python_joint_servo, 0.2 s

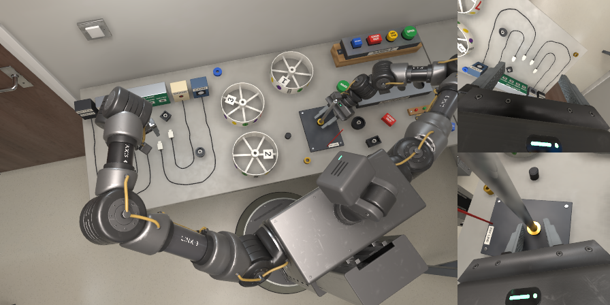R joints 82 74 -115 122 -33 16 -138, 356 -285 28, 0 71 -71, 100 1 0, 39. L joints 143 34 -136 92 -78 41 135, 521 365 345, 0 0 -100, 0 100 0, 110. Torso joints 756. Base. Camera 120 289 1269, 24 -14 -96, -51 -86 0
right.servo_j([1.437, 1.300, -2.010, 2.123, -0.568, 0.275, -2.407])
right.gripper.move(0.039)
left.servo_j([2.494, 0.587, -2.379, 1.613, -1.358, 0.718, 2.363])
left.gripper.move(0.110)
torso.move(0.756)
base.move(0.000, 0.000, 0.000)

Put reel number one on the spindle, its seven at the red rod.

right.servo_j([1.465, 1.310, -2.004, 2.129, -0.610, 0.282, -2.403])
